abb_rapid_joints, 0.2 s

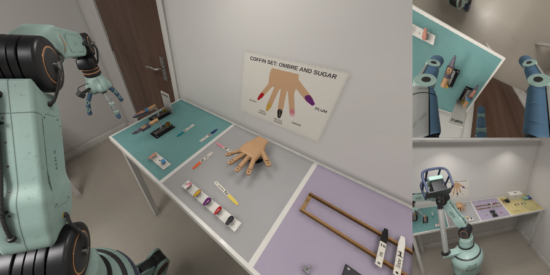R joints -59 26 73 -10 75 -28, 293 469 1040, 1 0 -100, 0 100 0, 142, tips 0 -82 147, 71 41 147, -71 41 147. Torso joints 202. Base. Camera 116 -322 1449, 51 55 -66, 70 -71 -6
MoveAbsJ [-59.3,26.3,73.1,-9.7,75.5,-28.4], vmax, fine, tool0;
g_MoveTo 142.1;
Set_thumb [0.0,-81.8,146.9];
Set_index [70.6,40.9,146.5];
Set_middle [-71.0,40.7,146.8];
Set_torso [202.2];
Set_base [0.0,0.0,0.0];

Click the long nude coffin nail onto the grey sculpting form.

MoveAbsJ [-58.6,22.5,80.6,-10.6,68.5,-28.2], vmax, fine, tool0;
g_MoveTo 126.3;
Set_thumb [0.0,-69.8,146.9];
Set_index [60.6,34.9,146.5];
Set_middle [-61.0,34.7,146.8];
Set_base [0.0,-0.1,0.0];
